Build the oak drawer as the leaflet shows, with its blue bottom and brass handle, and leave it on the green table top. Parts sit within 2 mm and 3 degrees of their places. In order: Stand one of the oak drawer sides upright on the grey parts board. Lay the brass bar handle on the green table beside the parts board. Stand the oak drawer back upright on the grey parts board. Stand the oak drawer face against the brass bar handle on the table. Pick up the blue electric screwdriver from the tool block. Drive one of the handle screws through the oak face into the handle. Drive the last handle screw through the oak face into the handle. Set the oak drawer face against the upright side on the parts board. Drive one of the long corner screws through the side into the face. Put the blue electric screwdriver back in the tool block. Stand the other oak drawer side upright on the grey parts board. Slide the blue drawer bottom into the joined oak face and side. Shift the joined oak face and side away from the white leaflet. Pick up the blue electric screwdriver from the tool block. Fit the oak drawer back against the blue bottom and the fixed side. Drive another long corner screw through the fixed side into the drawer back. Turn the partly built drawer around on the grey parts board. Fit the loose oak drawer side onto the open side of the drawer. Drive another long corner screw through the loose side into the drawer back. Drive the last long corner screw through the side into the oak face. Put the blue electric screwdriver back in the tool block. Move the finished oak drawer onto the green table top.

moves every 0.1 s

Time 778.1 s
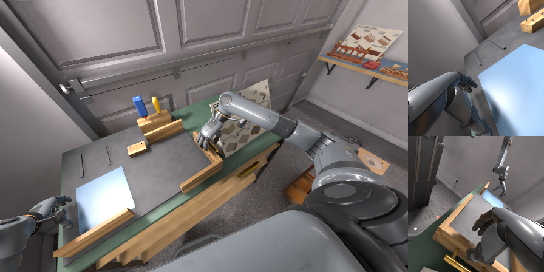C549 R504629353499600500418499442040t517519624i526575625m506575625r485575621e588583312 L365648283500600500566500425089t517506624i528400625m506400625r483400621e374537202

L502505501
L501505501
L500506500
L500506500
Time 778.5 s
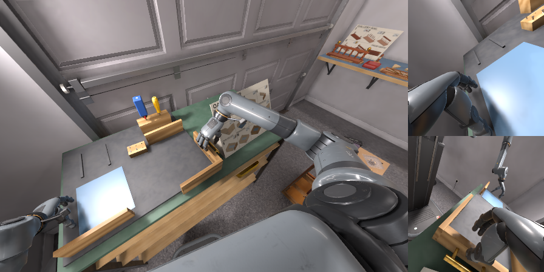C549 R504629353499600500418499442040t517519624i526575625m506575625r485575621e588583312 L366651283499600500567500425089t517506624i528400625m506400625r483400621e374539203

L500506500
L500505500
L500505499
L501506499
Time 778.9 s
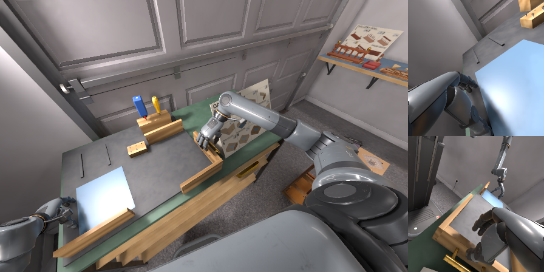C549 R504629353499600500418499442040t517519624i526575625m506575625r485575621e588583312 L366653283500600500567500425089t517506624i528400625m506400625r483400621e373541203

L500500500
L500499500
hold
hold
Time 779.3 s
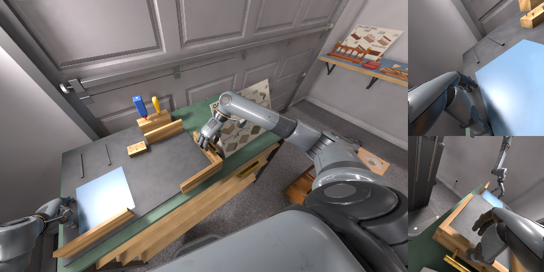C549 R504629353499600500418499442040t517519624i526575625m506575625r485575621e588583312 L366653283499600500567501426089t517506624i528400625m506400625r483400621e373541203

hold
hold
L501501500
L502501501
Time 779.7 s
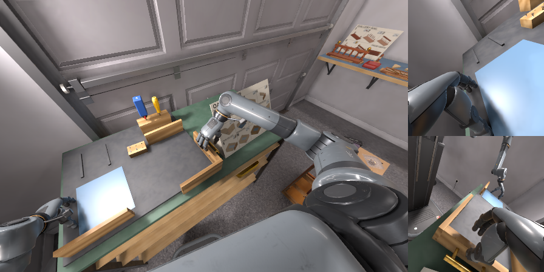C549 R504629353499600500418499442040t517519624i526575625m506575625r485575621e588583312 L366653284499600500567501425090t517506624i528400625m506400625r483400621e373541203

L505502502
L508502504
L512502507
L516502510
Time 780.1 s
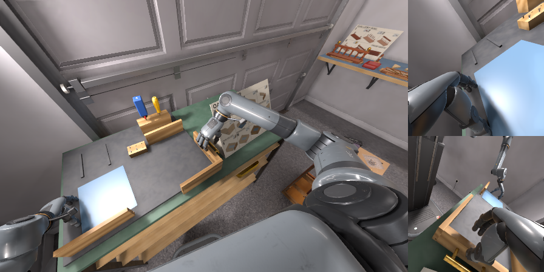C549 R504629353499600500418499442040t517519624i526575625m506575625r485575621e588583312 L369653285499600500567501426090t516506624i528400625m506399625r483400621e373543204

L521501513m500501500
L524501515
L524501516
L525501516500501499500
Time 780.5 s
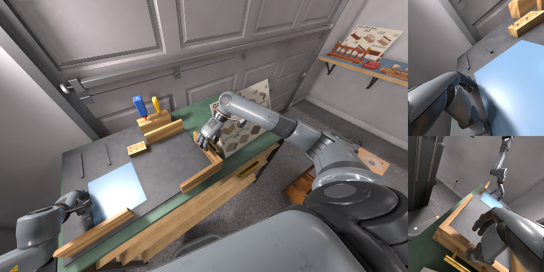C549 R504629353499600500418499442040t517519624i526575625m506575625r485575621e588583312 L378653291499600500567501426090t516506624i528400625m506400624r483400621e371549207

L525501516
L525501516
L525501516
L525501516t501500499
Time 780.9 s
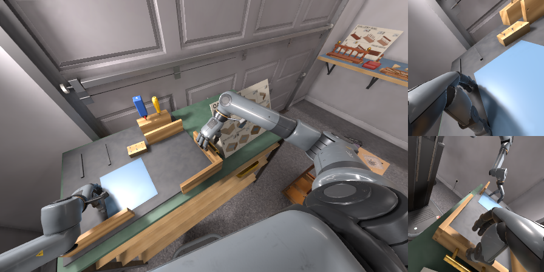C549 R504629353499600500418499442040t517519624i526575625m506575625r485575621e588583312 L387653297500600500566501425090t516506624i528400625m506400624r483400621e370557211

L525501516
L524501516m500501500e500517519
L524501515e501517519
L524501516t500500501
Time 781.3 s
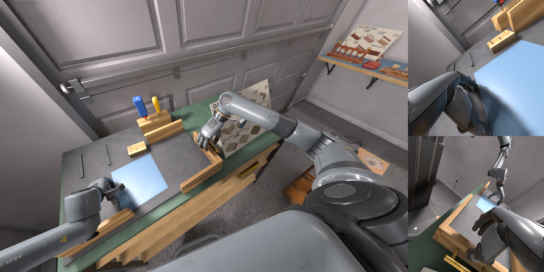C549 R504629353499600500418499442040t517519624i526575625m506575625r485575621e588583312 L398653304500600501566501425090t517506623i528400625m506400624r483400621e370564218

L525500515
L525500515
L525500515
L525500514
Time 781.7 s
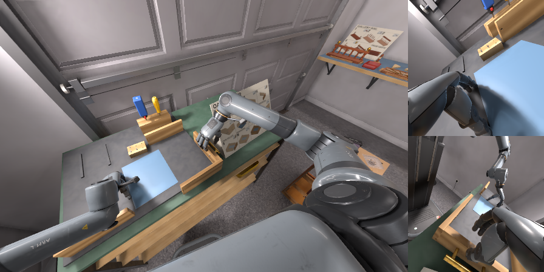C549 R504629353499600500418499442040t517519624i526575625m506575625r485575621e588583312 L408653311500600500566500425090t517506624i528400625m506400624r483400621e372573226

L525500514
L525500513e507515521
L525500513
L525500513m500499501
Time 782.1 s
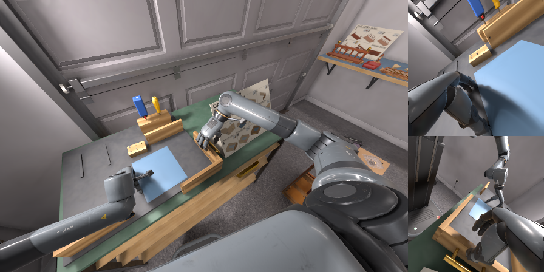C549 R504629353499600500418499442040t517519624i526575625m506575625r485575621e588583312 L419653317500600500566500425089t517506624i528400625m506401624r483400621e376580235

L525500513
L524500513
L524500512m500501500
L524500512t500498500i500501500m500500499e512509520
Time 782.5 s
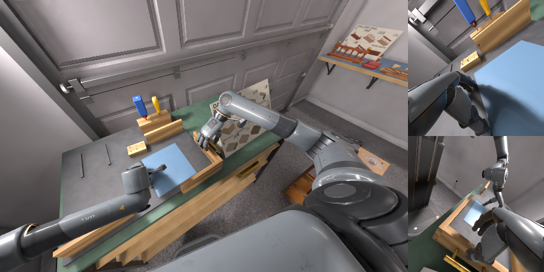C549 R504628353499600500418499442040t517519624i526575625m506575625r485575621e588583312 L429653322500600500566501425090t517506624i528400625m506399625r483400621e381587243

L524500512
L523500512i500501500
L523500511m500501500
L521500511
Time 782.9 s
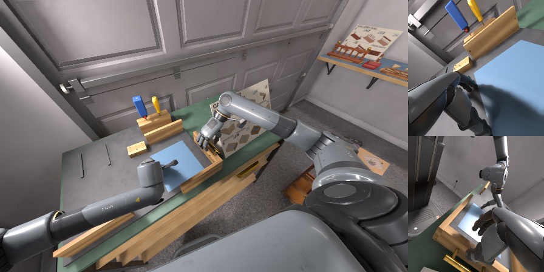C549 R504629353499600500418499442040t517519624i526575625m506575625r485575621e588583312 L439653327500600500566500425088t517504624i528401625m506399624r483400621e387591251

L518500509500500499500
L514500507
L508499505t500501500
L504498502e502498506
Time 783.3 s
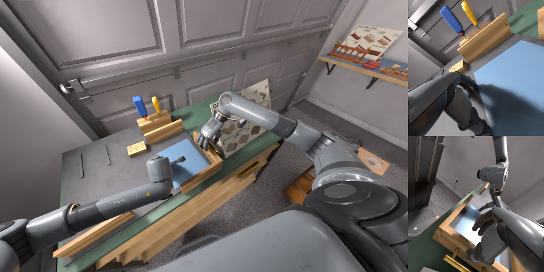C549 R504629353499600500418499442040t517519624i526575625m506575625r485575621e588583312 L445653331501600500566500425087t517505624i528401625m506400624r483400621e391594256

L500493499
L497488497t500501500i500499500
L497485498t500501500
L498487499
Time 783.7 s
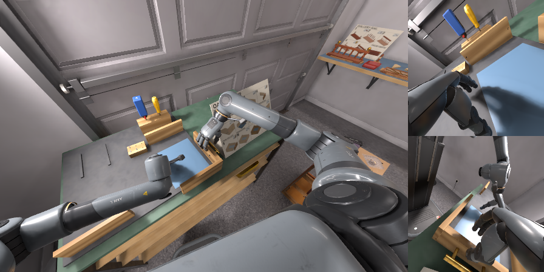C549 R504629353499600500418499442040t517519624i526575625m506575625r485575621e588583312 L445649330501600500566500425089t517506624i528400625m506400624r483400621e390592256

L499492500
L500497500
hold
hold
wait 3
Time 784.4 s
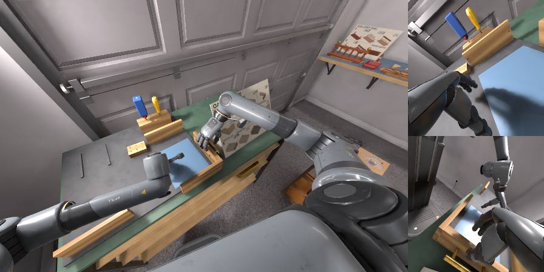C549 R504629353499600500418499442040t517519624i526575625m506575625r485575621e588583312 L445647330501600500566500425090t516506624i528400625m506400624r483400621e390591256

hold
hold
L499499504500504501500t500496500i500505500m500506500r500504500
L497499509500509501500t500490500i499510500m500511500r501509500
L494499516499515502500t500489500i499511500m500513501r501511500
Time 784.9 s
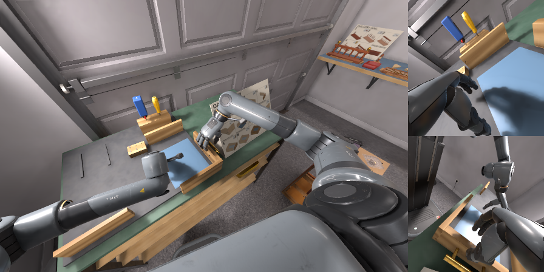C549 R504629353499600500418499442040t517519624i526575625m506575625r485575621e588583312 L444647333500600500559500419075t517499624i528408625m506408624r483406621e389590256

L492499522499520502500t500491499i499509499m500505500r501511500
L491498527500525502500t500498500i500504500m500505500r500504500e489478504
L491498530500529502500t500497500i500503500r500504500
L490498530500530502500m500502500
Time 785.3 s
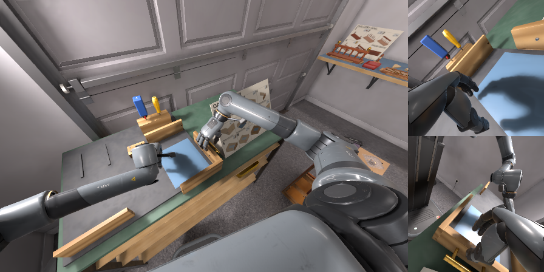C549 R504629353499600500418499442040t517519624i526575625m506575625r485575621e588583312 L440646344496600499525500403063t517494624i527414625m506414625r484414621e385582258

L490498530500529502500t500499500m500501500
L491498527500525502500i500501500m500501500
L493498522500521502500t500499500i500502500
L495498516500516502500t500501500i500501500
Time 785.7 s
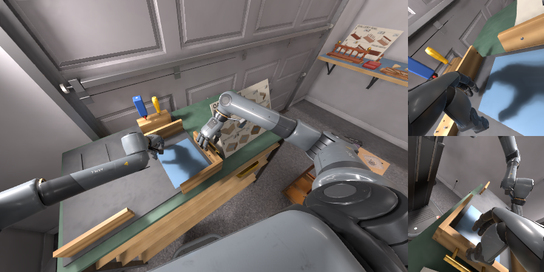C549 R504629353499600500418499442040t517519624i526575625m506575625r485575621e588583312 L437646354493600500493500400061t517493624i527416625m506415625r484415621e384575261

L497498510500511501500t500498500i500501500
L499499505t500499500i500499500
hold
L500500500
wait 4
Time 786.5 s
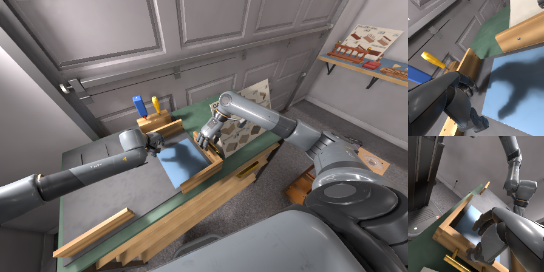C549 R504629353499600500418499442040t517519624i526575625m506575625r485575621e588583312 L436645357492600501483500401060t517492624i527416625m506415625r484415621e384573263

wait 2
R500502500t500503500i500497500m500497500r500498500 L500501499
R500505501t500505499m500498499r500495500 L500503498
R500510501t501517496i499490498m500494498 L500505498
R501513501t500501500i500498500m500499500 L500507497
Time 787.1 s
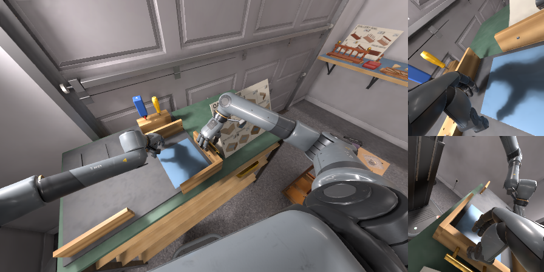C549 R504630353499600500418499442034t517522623i526573625m506572625r485572621e588583312 L436646356492600501483500401060t517492624i527416625m506415625r484415621e384574262

R501517501500501500500t501510498i499493498m500496499 L501508497
R500519501t500494502i500502501m500500501 L501507498e501502500
R500519500 L500505499e501500501
R500516500 L500504499e500500500
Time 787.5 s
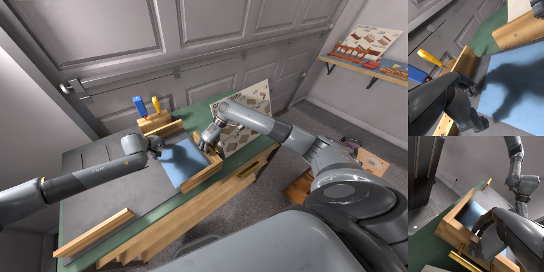C549 R504639354499600500418499443027t517526623i526569625m506570625r485571621e587586311 L436650356492600501483500401060t517492624i527416625m506415625r484415621e384575262

R500511500
R500507499 L500500500
hold
R500501500
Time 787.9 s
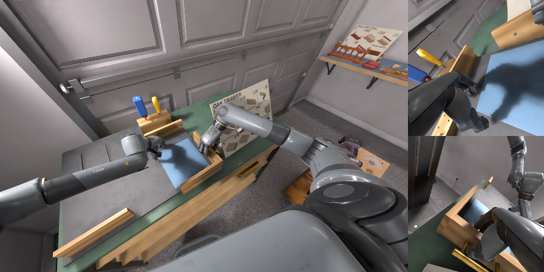C549 R504642353499600500418499443030t517524624i526570625m506570625r485571621e586587310 L436650355492600501483500401060t517492624i527416625m506415625r484415621e384575262

hold
hold
Rt500503500i500496500m500497500r500497500
Rt500505500i499494500m500495500r500495500
Rt500505500m500494500r500495500
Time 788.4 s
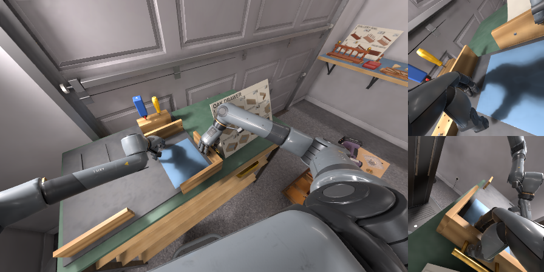C549 R504642354499600500418499443023t517527624i525566625m506567625r486567621e586587310 L436650355492600501483500401060t517492624i527416625m506415625r484415621e384575262

Rt500505500i499494500m500494500r500495500
Rt500504500i499494500m500494500r500495500
Rt500504500i500499500m500499500r500495500
Rt500504500i500500499r500495500
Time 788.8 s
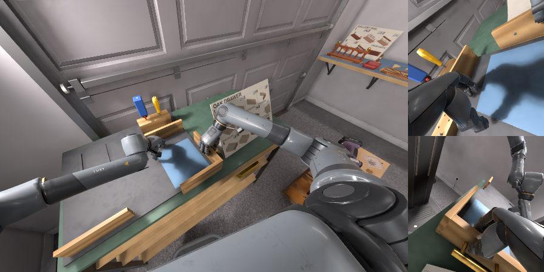C549 R504642354499600500418499443016t517530624i525563625m506563625r486562621e586587310 L436650355492600501483500401060t517492624i527416625m506415625r484415621e384575262

Rt501517494i499488496m500494497r500497499
Rt504533485i498477491m500488495r500494498
Rt507544474i498470487m500484493r501491497
Rr501492497
Ri498471486m500485493
hold
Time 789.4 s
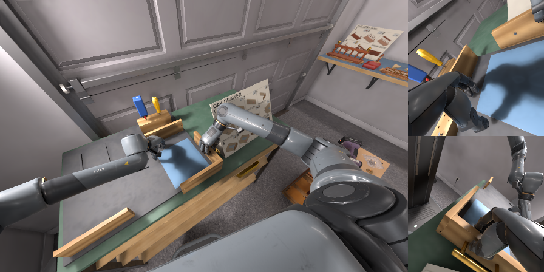C549 R504642354499600500418499443011t517533623i525561625m506561624r486561621e586587310 L436650355492600501483500401060t517492624i527416625m506415625r484415621e384575262

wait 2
L500502500
L500505500
L500506500
L500506500
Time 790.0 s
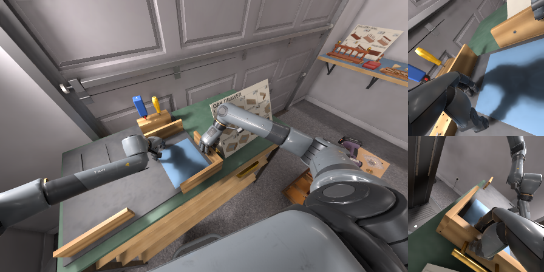C549 R504642354499600500418499443011t517533623i525561625m506561624r486561621e586587310 L436652355492600501483500401060t517492624i527416625m506415625r484415621e385576262

L500506500
L500506500
L500504500
R500500500500500500500 L500500499
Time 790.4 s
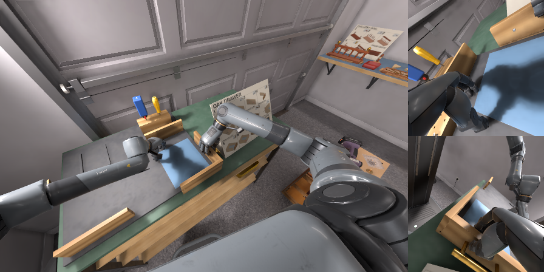C549 R504642354499600500418499443011t517533623i525561625m506561624r486561621e586587310 L436653356492600501483500401060t517492624i527416625m506415625r484415621e385577262

Li500499500
hold
hold
L500500500
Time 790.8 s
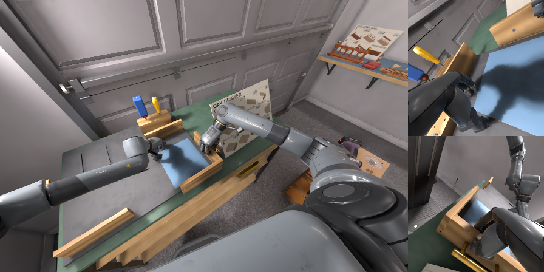C549 R504642354499600500418499443011t517533623i525561625m506561624r486561621e586587310 L436653355492600501483500401060t517492624i527415625m506415625r484415621e385577262

hold
L501500500
L502501500
L505501500
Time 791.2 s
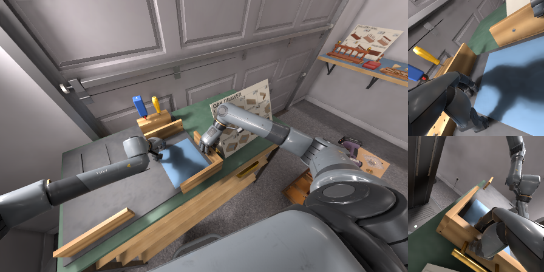C549 R504642354499600499418499443011t517533623i525560625m506561624r486561621e586587310 L436653356492600501483500401060t517492624i527415625m506415625r484415621e385577262

L509501500500501500500
L513501500
L514501500
L513501499500501500500
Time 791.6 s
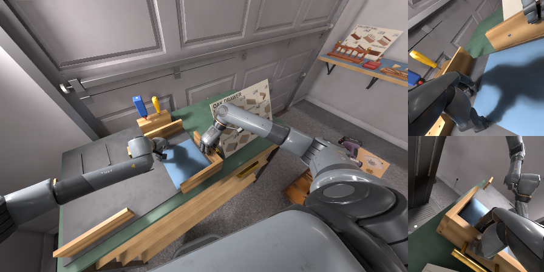C549 R504642354499600499418499443011t517533623i525560625m506561624r486561621e586587310 L442653356492600502483500402060t517492624i527415625m506415625r484415621e387578264

L513501499
L511501499
L509501499
L507501499
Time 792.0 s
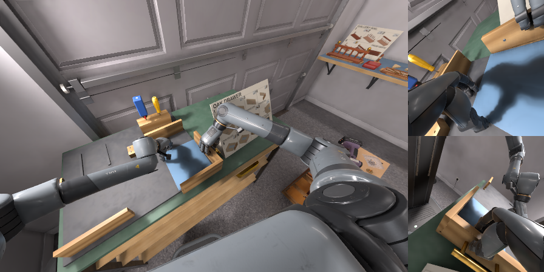C549 R504642354499600499418499443011t517533623i525560625m506561624r486561621e586587310 L446653355492600502482500402060t516492624i527415625m506415625r484415621e389580265

L506501499
L505501499i500500501
L506501498t501500499
Rm500486494 L507501498499501500500
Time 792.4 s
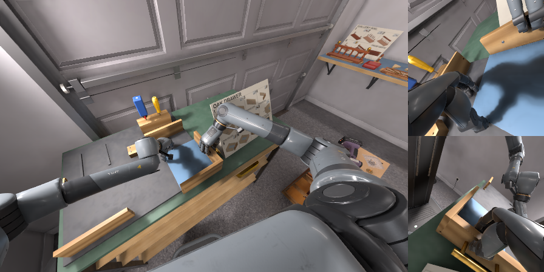C549 R504642354499600499418499443011t517533623i525560625m506561624r486561621e586587310 L448653355492600502482500402060t517492623i527414625m506415625r484415621e389581265

L507502498t500499500r500503500
L506502498t499500500r500500499
L506502498i500500499r500499500
L506502498r500498500
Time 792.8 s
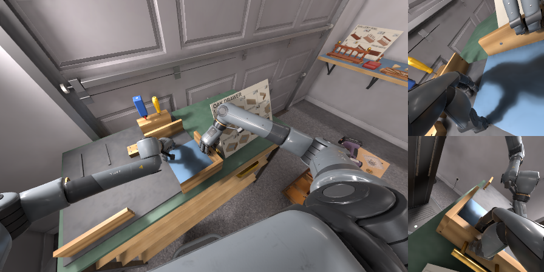C549 R504642354499600499418499443011t517533623i525560625m506561625r486561621e586587310 L449653355492600502482500402060t516492623i527414625m506415625r484415621e390581266

Li500501499
Lt501500500i500502500
Li500503500
hold
Li500504500
hold
L502501498500501500500t501499501
Li500504501
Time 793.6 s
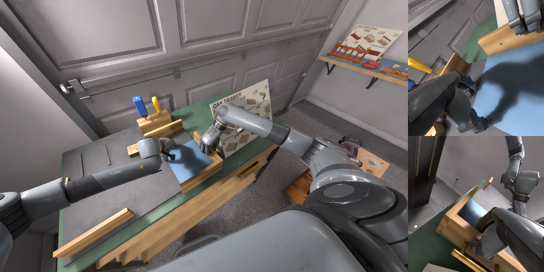C549 R504642353499600499418499443011t517533623i525560625m506561625r486561621e586587310 L449653355492600502482500402061t517492623i527414624m506415625r484415621e390581266

Li500505501
hold
L500501499
L498501499
L495499500i500505500
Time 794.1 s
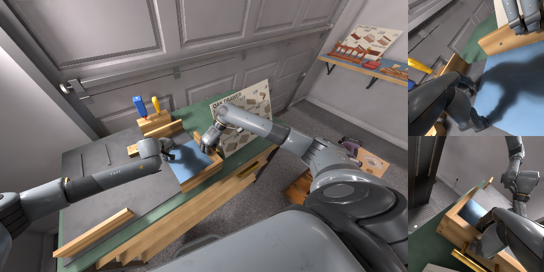C549 R504642353499600499418499443011t517533623i525560625m506561625r486561621e586587310 L449653355492600502482500402060t517492624i527414625m506415625r484415621e390581266

R500499500500500501500 L493496500
R500498500499500502500 L493487500t500500499i500504499
R500496501498500503500t508544474r500492497 L494476500i500500499e491482500
R500493501497501505500 L492464497i500497500
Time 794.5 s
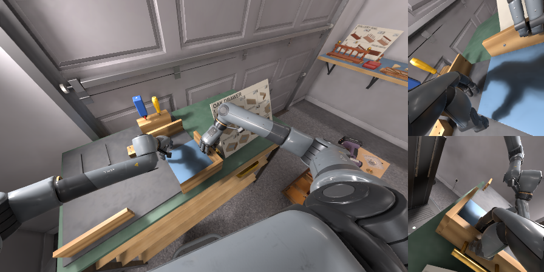C549 R504642353497600498418496442011t517533623i525560625m506561625r486561621e586588310 L447649355492600502481500402057t517491624i527419625m506415625r484415621e387577265

R500490501497501506500 L490454493i500496500
R499487500497500505500 L486447490
R497486499498500503500 L484448489
R492487498499501502500t508542475r501490496 L486456491e486470487
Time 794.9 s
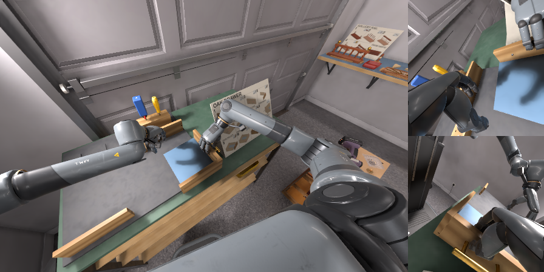C549 R504638353491599494419489443011t517534623i525562626m506562626r486562622e586588310 L441627351492600502481501402059t517491623i527415624m506415625r484415621e380565260

R486488496499501502500 L490468493
R479491493 L495483496
R475496490 L498494499
R473498488499501502500 L499499500
